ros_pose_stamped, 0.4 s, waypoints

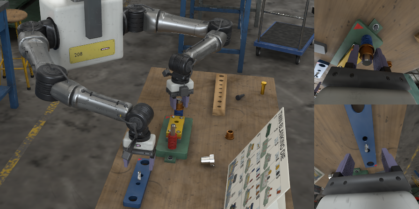R 680 -131 86, 0 0 -100, -68 -73 0, 72. L 446 195 104, 0 0 -100, 21 98 0, 39. Base. Camera 1745 -788 1003, -72 49 -49, 55 84 3
right_pose: {position: {x: 0.6799, y: -0.1307, z: 0.0862}, orientation: {x: 0.930, y: -0.367, z: -0.001, w: 0.000}}
right_gripper: {position: 0.0719}
left_pose: {position: {x: 0.4464, y: 0.1949, z: 0.1042}, orientation: {x: 0.106, y: 0.994, z: 0.002, w: 0.001}}
left_gripper: {position: 0.0390}
base: {forward: 0.0000, left: 0.0000, turn_left: 0.000}

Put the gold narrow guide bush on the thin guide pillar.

right_pose: {position: {x: 0.6802, y: -0.1304, z: 0.0863}, orientation: {x: 0.930, y: -0.367, z: -0.001, w: 0.000}}
left_pose: {position: {x: 0.4464, y: 0.1948, z: 0.1282}, orientation: {x: 0.106, y: 0.994, z: 0.002, w: 0.001}}
